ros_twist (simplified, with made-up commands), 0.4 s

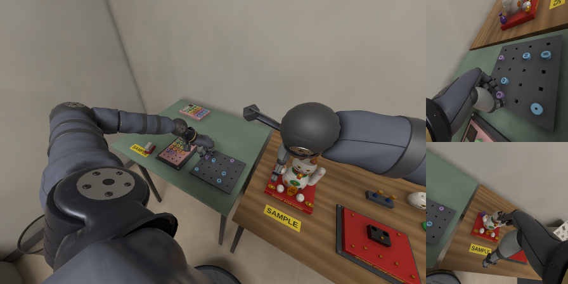R 433 85 270, 0 0 -100, 100 0 0, 96, tips 15 -12 123, 21 106 124, 4 106 125, -13 107 122, -28 104 102. L 459 413 28, 2 -1 -100, -83 56 -2, 10, tips 15 -29 125, 16 -64 126, 6 -44 74, -10 -40 66, -22 -39 59. Base. Camera 111 55 602, 53 49 -69, 67 -74 0

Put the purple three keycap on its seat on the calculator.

right_twist: {linear: {x: 0.000, y: 0.000, z: 0.000}, angular: {x: 0.00, y: 0.00, z: 0.00}}
right_gripper: {position: 0.096}
right_thumb: {thumb_x: 0.000, thumb_y: 0.000, thumb_z: 0.000}
right_index: {index_x: 0.000, index_y: 0.000, index_z: 0.000}
right_middle: {middle_x: 0.000, middle_y: 0.000, middle_z: 0.000}
right_ring: {ring_x: 0.000, ring_y: 0.000, ring_z: 0.000}
right_little: {little_x: 0.000, little_y: 0.000, little_z: 0.000}
left_twist: {linear: {x: -0.001, y: 0.001, z: 0.002}, angular: {x: 0.00, y: 0.01, z: 0.01}}
left_gripper: {position: 0.000}
left_thumb: {thumb_x: 0.001, thumb_y: -0.015, thumb_z: -0.006}
left_index: {index_x: 0.001, index_y: 0.016, index_z: -0.006}
left_middle: {middle_x: 0.000, middle_y: -0.001, middle_z: -0.003}
left_ring: {ring_x: 0.000, ring_y: 0.000, ring_z: 0.000}
left_little: {little_x: 0.001, little_y: -0.001, little_z: -0.003}
cmd_vel: {linear: {x: 0.000, y: 0.000}, angular: {z: 0.000}}
